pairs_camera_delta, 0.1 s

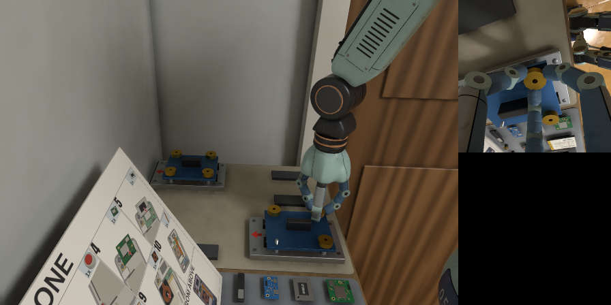R 183 117 737, -1 87 50, 64 39 -66, 22, tips 0 -18 146, 16 10 146, -17 10 146. Base. Camera 519, 2 -86 -50

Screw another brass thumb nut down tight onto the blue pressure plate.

position x=+0 y=+0 z=-1 rotation rx=-0.2 ry=+6.9 rz=+4.0 grip=-15 thumb thumb_x=+0 thumb_y=+11 thumb_z=-5 index index_x=-12 index_y=-8 index_z=-6 middle middle_x=+13 middle_y=-7 middle_z=-7 | base forward=+0 left=+0 turn_left=+0.0
